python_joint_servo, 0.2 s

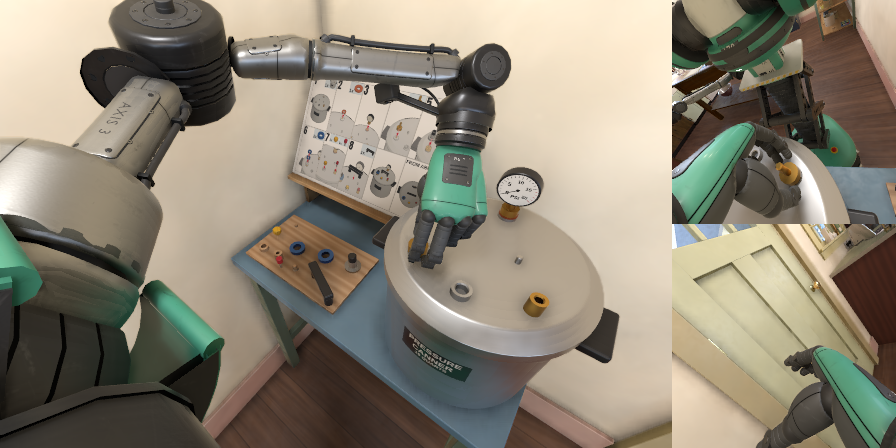R joints -35 0 41 141 31 -20 78, 365 -452 282, 96 22 -16, 23 -97 6, 96, tips 15 -12 123, 21 106 124, 4 106 125, -13 107 122, -28 104 102. L joints 114 38 -112 90 137 -97 -104, 411 154 286, -7 13 -99, 89 45 0, 36, tips 15 -21 124, 24 -72 125, 6 -71 125, -10 -41 59, -21 -40 54. Torso joints 248. Base. Head 38 38. Camera 121 53 606, 55 48 -68, 61 -79 -7
right.servo_j([-0.615, 0.004, 0.724, 2.452, 0.543, -0.352, 1.361])
right.gripper.move(0.096)
right.move_thumb(0.015, -0.012, 0.123)
right.move_index(0.021, 0.106, 0.124)
right.move_middle(0.004, 0.106, 0.125)
right.move_ring(-0.013, 0.107, 0.122)
right.move_little(-0.028, 0.104, 0.102)
left.servo_j([1.997, 0.670, -1.956, 1.566, 2.398, -1.696, -1.812])
left.gripper.move(0.036)
left.move_thumb(0.015, -0.021, 0.124)
left.move_index(0.024, -0.072, 0.125)
left.move_middle(0.006, -0.071, 0.125)
left.move_ring(-0.010, -0.041, 0.059)
left.move_little(-0.021, -0.040, 0.054)
torso.move(0.248)
base.move(0.000, 0.000, 0.000)
head.move(0.659, 0.661)

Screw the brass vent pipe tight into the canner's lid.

right.servo_j([-0.615, 0.004, 0.723, 2.451, 0.542, -0.350, 1.360])
left.servo_j([2.029, 0.837, -1.981, 1.671, 2.444, -1.453, -1.472])
left.move_ring(-0.010, -0.041, 0.063)
left.move_little(-0.022, -0.039, 0.056)
